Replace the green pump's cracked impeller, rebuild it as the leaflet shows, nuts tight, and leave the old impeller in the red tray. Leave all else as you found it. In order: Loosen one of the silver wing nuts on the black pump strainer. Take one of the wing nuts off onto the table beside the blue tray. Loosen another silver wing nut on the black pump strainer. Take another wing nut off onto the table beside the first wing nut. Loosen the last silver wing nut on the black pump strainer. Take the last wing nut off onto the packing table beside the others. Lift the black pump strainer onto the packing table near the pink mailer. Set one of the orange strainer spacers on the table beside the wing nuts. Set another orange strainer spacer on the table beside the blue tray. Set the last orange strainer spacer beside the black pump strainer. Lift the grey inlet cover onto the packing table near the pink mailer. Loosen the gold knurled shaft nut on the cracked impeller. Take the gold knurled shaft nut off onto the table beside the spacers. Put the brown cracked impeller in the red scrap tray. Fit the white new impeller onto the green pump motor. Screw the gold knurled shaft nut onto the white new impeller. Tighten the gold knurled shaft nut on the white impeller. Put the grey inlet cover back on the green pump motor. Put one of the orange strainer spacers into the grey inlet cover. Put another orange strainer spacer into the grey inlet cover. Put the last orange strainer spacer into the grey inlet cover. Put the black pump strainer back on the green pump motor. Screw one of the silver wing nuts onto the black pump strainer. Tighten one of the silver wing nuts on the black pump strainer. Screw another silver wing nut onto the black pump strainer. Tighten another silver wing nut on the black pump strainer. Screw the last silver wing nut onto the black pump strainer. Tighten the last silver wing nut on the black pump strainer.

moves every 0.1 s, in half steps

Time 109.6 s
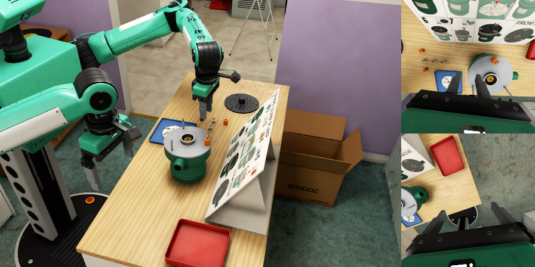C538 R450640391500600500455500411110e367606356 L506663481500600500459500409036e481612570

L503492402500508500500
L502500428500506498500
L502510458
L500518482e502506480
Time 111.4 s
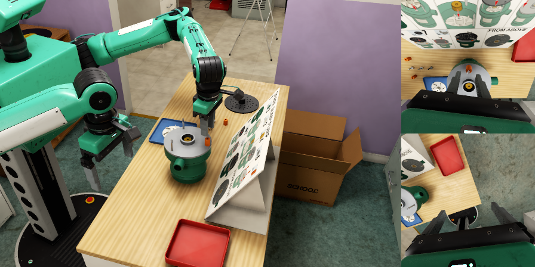C538 R450640391500600500455500411110e367606356 L507665464500600500455500411036e482612553

L498516502
L498536500498500500500
L498550500
L498550500
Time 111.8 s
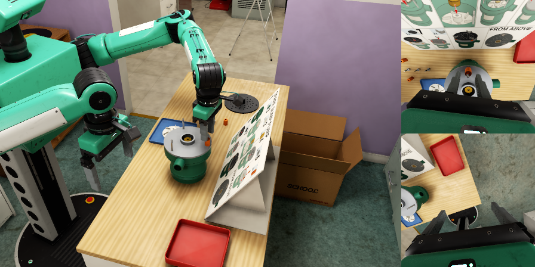C538 R450640391500600500455500411110e367606356 L507672463500600499455500411036e483616553

L498540502
L498528502
L498512502
hold
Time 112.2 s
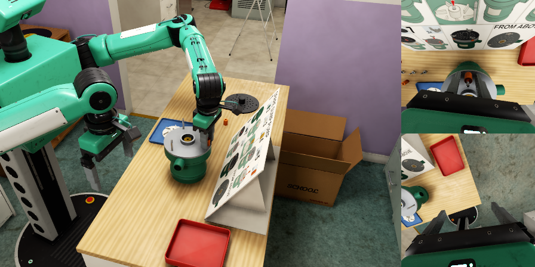C538 R450640391500600500455500411110e367606356 L507678463500600500455500411036e484619554

hold
L498498502500500500464
hold
hold
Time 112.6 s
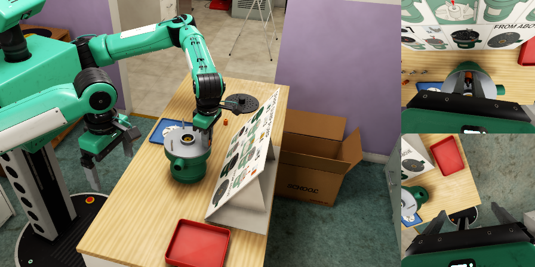C538 R450640391500600500455500411110e367606356 L507678463500600500455500411017e484619554

hold
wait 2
L498480500e496486494
L498462500
L498450502
